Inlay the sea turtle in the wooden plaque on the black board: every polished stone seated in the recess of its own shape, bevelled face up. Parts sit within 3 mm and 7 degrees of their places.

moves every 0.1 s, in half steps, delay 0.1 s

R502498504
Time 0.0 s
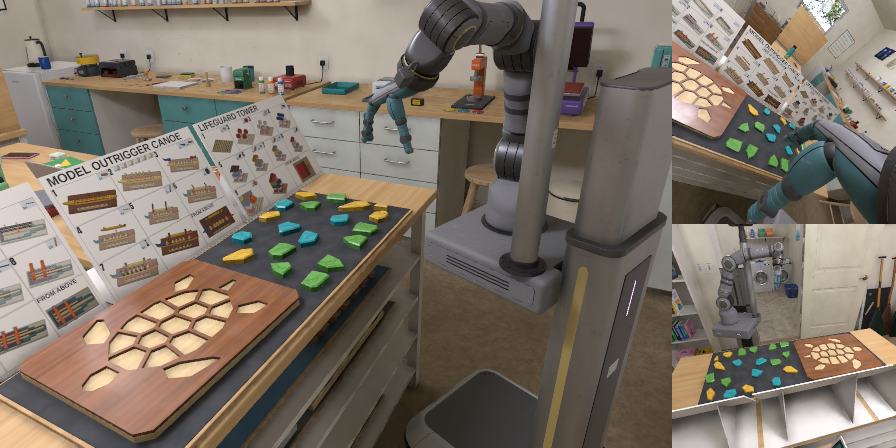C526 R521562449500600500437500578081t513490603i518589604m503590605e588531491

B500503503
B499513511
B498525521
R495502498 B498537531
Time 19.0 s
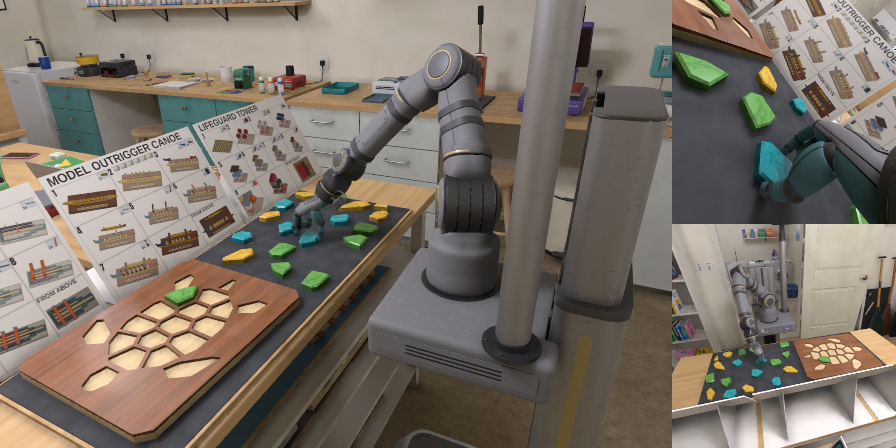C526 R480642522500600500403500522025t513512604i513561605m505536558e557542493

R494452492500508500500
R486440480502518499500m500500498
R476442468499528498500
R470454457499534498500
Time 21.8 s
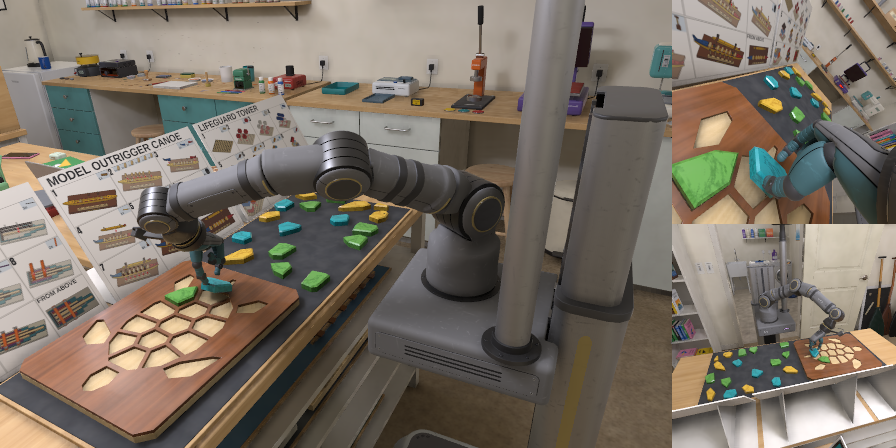C526 R435631458500600500551500586007t514524603i514549603m505537553e500568429

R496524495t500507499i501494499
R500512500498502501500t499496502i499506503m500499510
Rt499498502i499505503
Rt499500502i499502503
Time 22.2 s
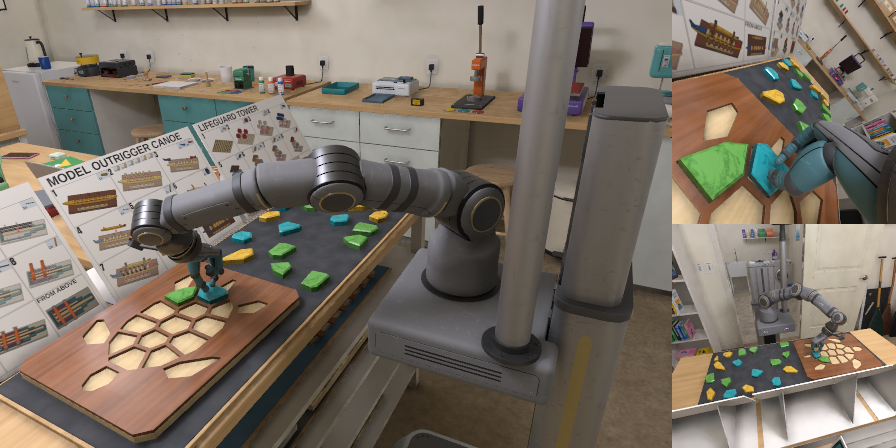C526 R434635457500600500553500585004t513526604i514549604m506536558e499570429

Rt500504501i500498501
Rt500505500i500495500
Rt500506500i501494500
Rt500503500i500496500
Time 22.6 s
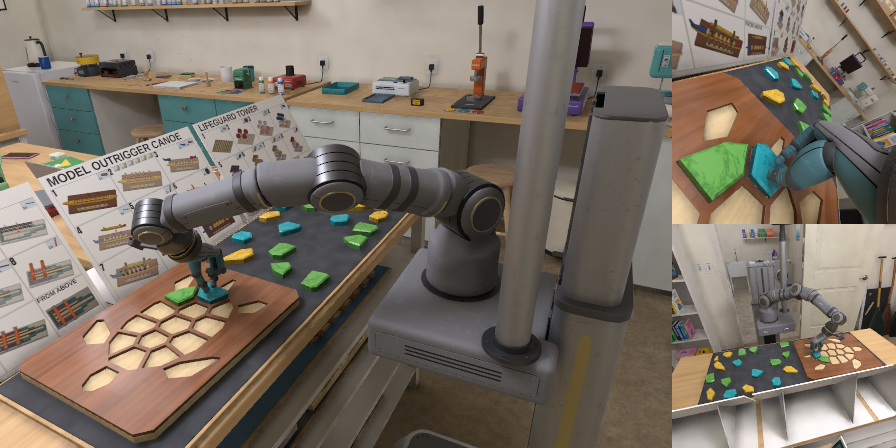C526 R434635457500600500553500585000t513529605i513547606m506536563e499570429

R501486502t500494500i499510499
R503468503500502500500t500487500i499519499
R513460513500508500500t500483500i499521499
R526464525500516500500t500481500i500519500
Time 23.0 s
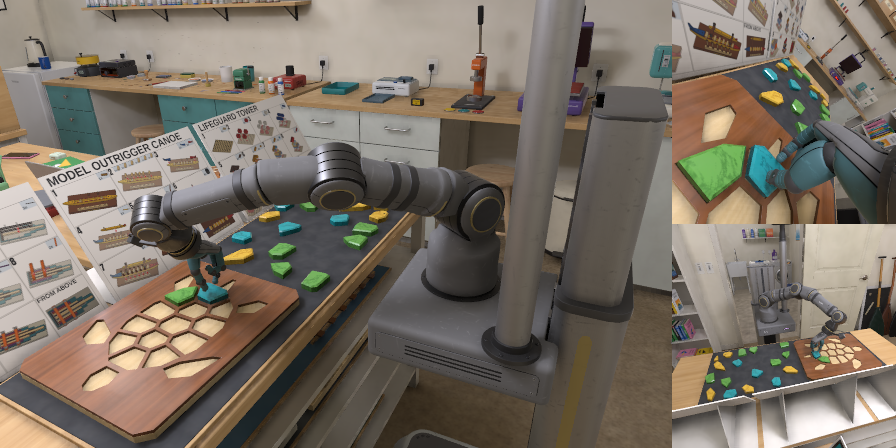C526 R434631458500600500554500584016t513520605i513561605m506536563e499568430

R549478543500530500500t500483500i500514500
R569488562500542500500
R590496581500556500500
R608498595500566500500
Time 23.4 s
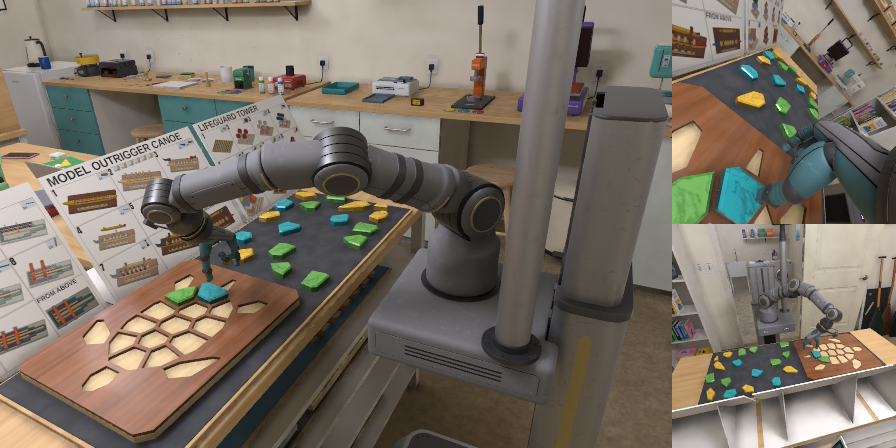C526 R442628464499600500567500574038t513505605i513574605m506536563e501564430

R611508600499570498500
R609520597499568498500
R592534582500556497500
R571542561502542499500
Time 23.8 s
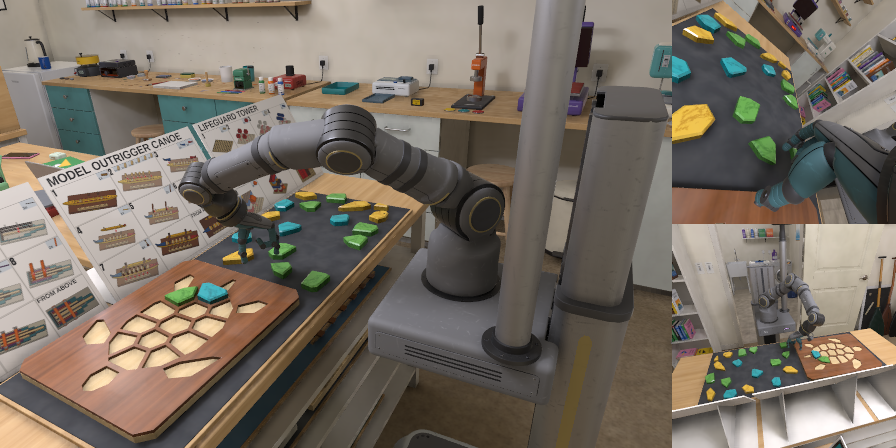C526 R459630480499600500590501544040t513503605i513575605m506536563e504556435

R545542538502528499500
R525538521
R512526511
R504514505
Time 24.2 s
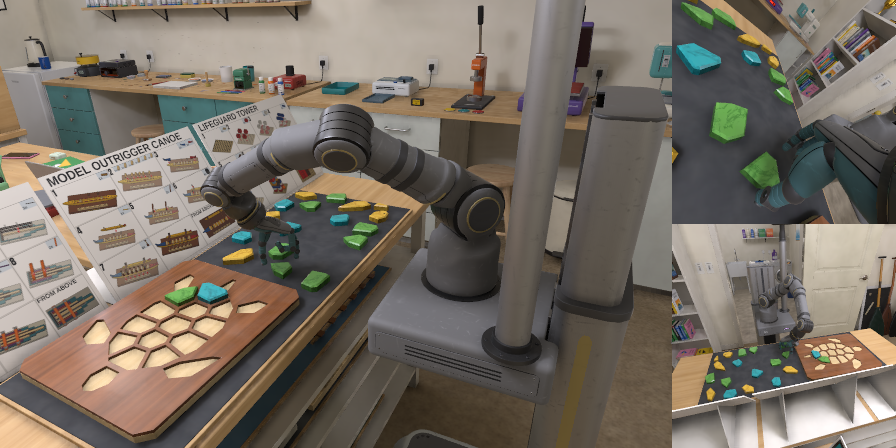C526 R467637486500600500595500530040t513503605i513575605m506536563e503557438

hold
hold
hold
R501518502t500501500i500496500
R501532502498502501500t500503500i500495500
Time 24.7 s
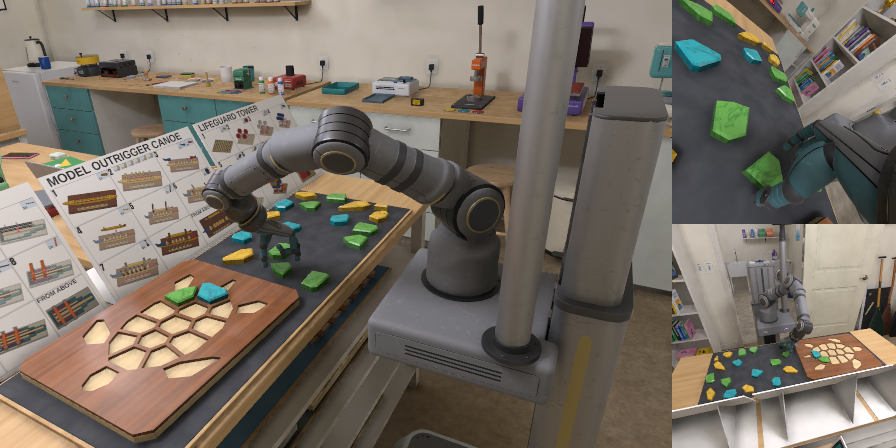C526 R467638486500600500596500530040t513503605i513575605m506536563e503558438

R501532502i500495500
R500518503i500495500
Rt500502500i500495500
Rt500502500i500495500
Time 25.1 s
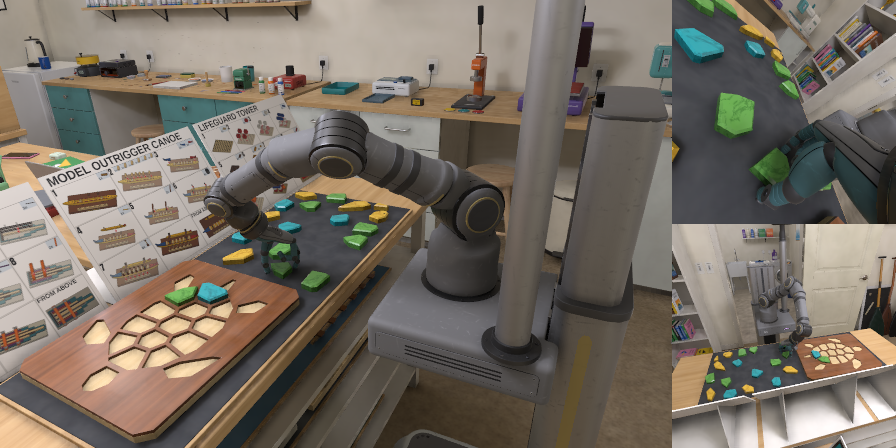C526 R467643486499600500596501529034t513506605i513568605m506536563e501560439

Rt500502500i500495500
Rt500503500i500495500
Rt500503500i500501500
Rt500503500i500502500
Rt500504500
